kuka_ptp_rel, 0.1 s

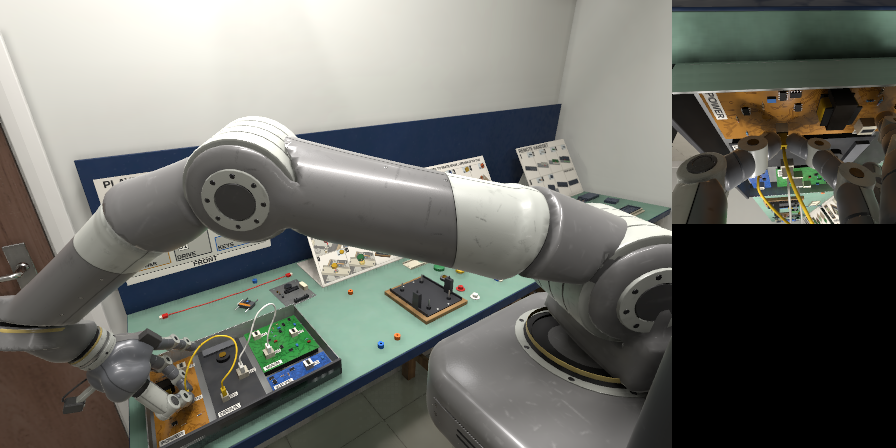R joints -61 67 -10 59 -40 93 34, 477 451 872, 8 -51 -85, 100 0 9, 3, tips 0 -15 174, 30 99 175, 0 12 177, -30 99 175. Torso joints 801. Base. Camera -79 402 1380, 82 -44 -37, -49 -87 -5

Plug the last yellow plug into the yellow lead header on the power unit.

PTP_REL {A1 -0.02, A2 -0.16, A3 -0.02, A4 0.11, A5 -0.02, A6 0.05, A7 -0.05}
GRIP(0.0)
